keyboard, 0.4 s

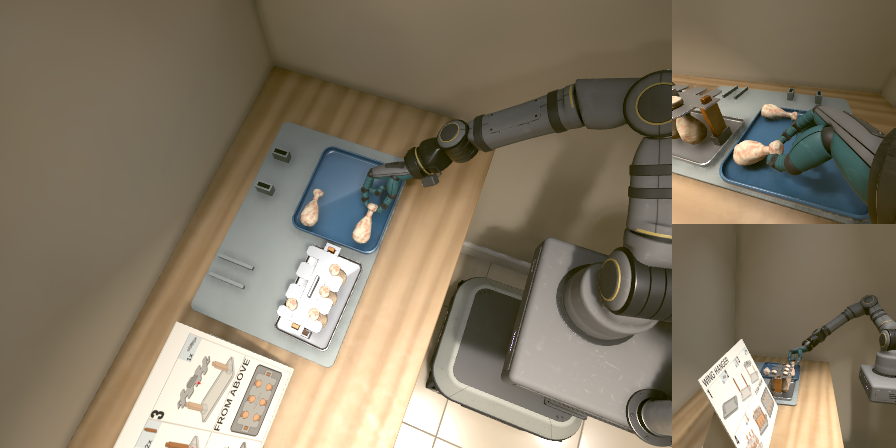R 4 896 376, -34 72 -60, -87 1 50, 8, tips 13 23 104, 13 52 105, 5 37 59. Base. Camera 964, -8 93 35, 100 8 0

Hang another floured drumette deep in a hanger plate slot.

> a11 r39 s4 i3 e13 l6 x8 middle 0 0 -2
